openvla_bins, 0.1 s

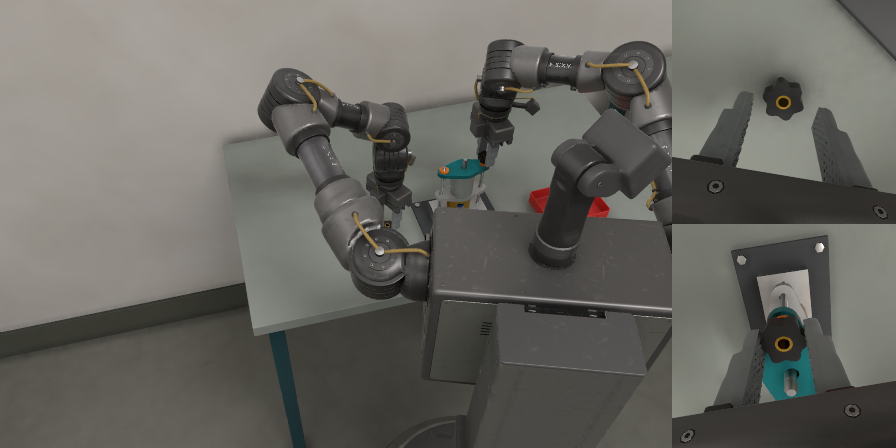R 346 -158 1436, 4 67 74, 30 70 -65, 32. L 127 -15 1519, 4 67 74, 62 57 -54, 48. Base. Camera 1172, -4 -67 -74

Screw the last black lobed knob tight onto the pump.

128 128 128 130 156 159 52 128 128 128 128 128 128 110 128 128 128
